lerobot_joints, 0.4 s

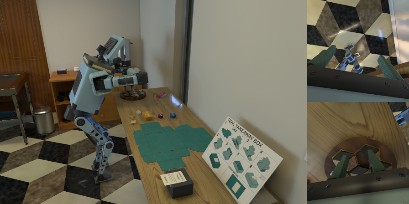R joints 124 28 -94 130 -85 85 46, 334 -73 74, 0 0 -100, -83 56 0, 52. L joints 107 84 -74 135 94 -96 -81, 342 362 86, 0 0 -100, 74 -67 0, 110. Torso joints 412. Base. Camera -245 -2091 880, 35 85 -40, 92 -38 0
{"right_j1.pos": 124.0, "right_j2.pos": 27.7, "right_j3.pos": -93.8, "right_j4.pos": 130.0, "right_j5.pos": -84.8, "right_j6.pos": 85.3, "right_j7.pos": 45.9, "right_grip.pos": 47, "left_j1.pos": 107.4, "left_j2.pos": 83.9, "left_j3.pos": -74.3, "left_j4.pos": 134.7, "left_j5.pos": 94.5, "left_j6.pos": -95.8, "left_j7.pos": -81.5, "left_grip.pos": 100, "t1.pos": 411.6, "forward.pos": 0.0, "left.pos": 0.0, "turn_left.pos": 0.0}

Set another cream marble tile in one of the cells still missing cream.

{"right_j1.pos": 125.7, "right_j2.pos": 47.7, "right_j3.pos": -95.9, "right_j4.pos": 136.9, "right_j5.pos": -84.4, "right_j6.pos": 86.0, "right_j7.pos": 30.9, "right_grip.pos": 47, "left_j1.pos": 107.6, "left_j2.pos": 83.9, "left_j3.pos": -74.1, "left_j4.pos": 134.7, "left_j5.pos": 94.7, "left_j6.pos": -96.0, "left_j7.pos": -81.4, "left_grip.pos": 100, "t1.pos": 410.5, "forward.pos": 0.0, "left.pos": 0.0, "turn_left.pos": 0.0}
